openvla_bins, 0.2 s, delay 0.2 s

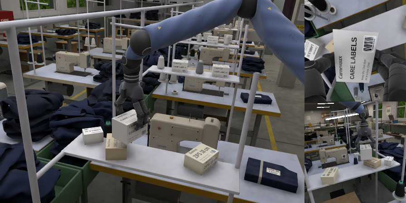R -92 81 1105, -5 92 38, 77 28 -57, 83, tips 0 -56 177, 15 50 178, -15 50 178. Camera 670, 5 -92 -38

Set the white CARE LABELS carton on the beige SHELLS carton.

118 126 130 130 102 118 114 128 128 128 128 128 128 128 128 128
